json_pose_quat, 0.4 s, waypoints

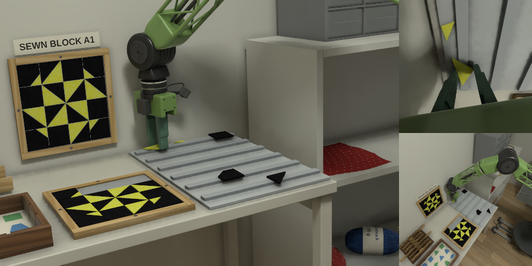R 1049 -105 18, 1 0 -100, -94 33 -1, 34. Base. Camera 241 1071 442, 49 -83 -27, -87 -49 -5
{"arm": {"position": [1.049, -0.105, 0.018], "rotation": [0.003, -0.577, 0.817, -0.003], "gripper": 0.034}, "base": [0.000, 0.000, 0.000]}

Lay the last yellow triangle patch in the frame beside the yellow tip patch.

{"arm": {"position": [1.048, -0.102, 0.028], "gripper": 0.029}}
